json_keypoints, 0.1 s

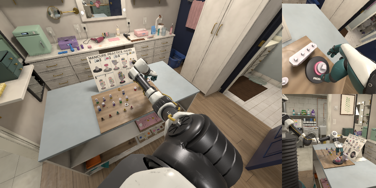R 446 -613 117, -1 1 -100, -13 -99 -1, 68, tips 15 5 124, 24 89 125, 6 89 125, -10 40 66, -22 40 59. Base. Head -48 46. Camera 55 -65 677, 45 -51 -73, -74 -67 1
{"arm": {"points": [447.5, -613.7, 237.1, 451.7, -569.0, 117.3, 440.5, -656.6, 116.8], "thumb": [14.8, 5.4, 124.3], "index": [24.1, 88.7, 125.3], "middle": [6.1, 88.6, 125.3], "ring": [-9.9, 40.2, 65.8], "little": [-21.8, 39.6, 59.1]}, "base": [0.0, 0.0, 0.000], "head": [-0.836, 0.799]}

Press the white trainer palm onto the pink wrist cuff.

{"arm": {"points": [468.3, -615.8, 252.0, 460.0, -572.3, 132.0, 474.9, -659.5, 132.0], "thumb": [14.8, 5.7, 124.3], "index": [24.2, 89.4, 125.3], "middle": [6.0, 89.2, 125.3], "ring": [-9.9, 40.1, 65.8], "little": [-21.7, 39.6, 59.2]}, "base": [0.1, 0.1, 0.000], "head": [-0.833, 0.799]}
